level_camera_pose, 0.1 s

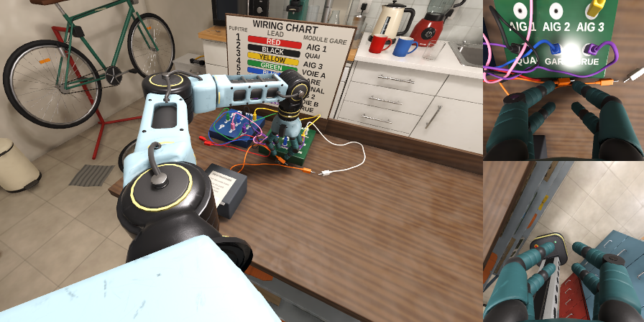R 429 339 -205, 0 100 0, 18 0 -98, 25, tips 19 -20 131, 19 20 131, -19 20 131, -19 -20 131. L 133 468 542, 2 100 4, 89 0 -45, 24, tips 19 20 131, 19 -20 131, -19 -20 131, -19 20 131. Base. Head 66 44. Camera 534, 0 69 72, 100 0 0
R607585199500600500518500402025t500500500i500500500m500500500r500500500 L533617386502600504589500455024t500500500i500500500m500500500r500500500 B500500500 E500500

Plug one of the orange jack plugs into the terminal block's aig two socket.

Ri500501500 L535619383502600504589500455024 E499500
